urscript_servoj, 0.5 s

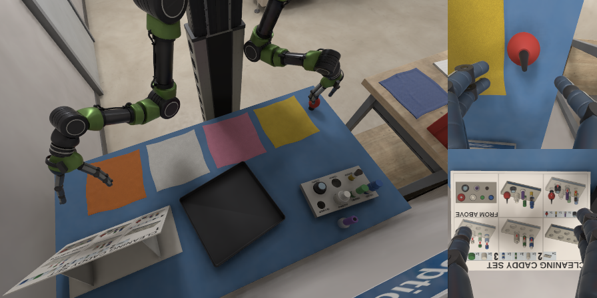R joints 64 12 116 9 -76 -145, 390 -656 1057, 55 0 -83, -8 100 -5, 126, tips 0 -75 146, 12 74 147, -12 74 147. L joints 25 -23 136 -35 -92 -124, 279 381 934, 0 0 -100, 3 100 0, 82, tips 0 50 146, 12 -49 147, -12 -49 147. Torso joints 675. Base. Camera 765 -294 1738, -44 15 -88, 37 93 -3
servoj([1.1136, 0.2069, 2.0322, 0.1489, -1.3300, -2.5226]) # right
rq_move(0) # right
set_thumb([0.000, -0.075, 0.146]) # right
set_index([0.012, 0.074, 0.147]) # right
set_middle([-0.012, 0.074, 0.147]) # right
servoj([0.4280, -0.4068, 2.3814, -0.6158, -1.6097, -2.1718]) # left
rq_move(90) # left
set_thumb([0.000, 0.050, 0.146]) # left
set_index([0.012, -0.049, 0.147]) # left
set_middle([-0.012, -0.049, 0.147]) # left
set_torso([0.675])
set_base([0.000, 0.000, 0.0000])

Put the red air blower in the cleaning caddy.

servoj([0.4270, -0.4007, 2.3487, -0.6816, -1.7075, -1.9927]) # left
rq_move(110) # left
set_thumb([0.000, 0.044, 0.146]) # left
set_index([0.012, -0.044, 0.147]) # left
set_middle([-0.012, -0.044, 0.147]) # left
set_base([0.000, 0.000, 0.0001])
